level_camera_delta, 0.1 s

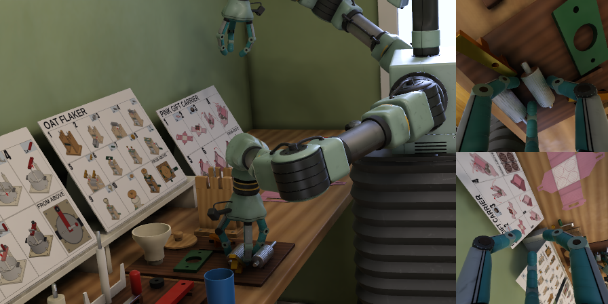R -8 248 2170, -22 97 9, 18 13 -98, 42, tips 0 -29 147, 25 15 147, -25 15 147. L -20 641 1572, -11 99 5, -92 -12 38, 51, tips 0 35 147, 28 -16 146, -29 -17 147. Base. Camera 670, -2 25 97, 100 9 0

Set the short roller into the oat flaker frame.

R500500500500500500499t500500500i500500500m500500500 L500500500500500500496t500502500i497502501m504502500 B500500500
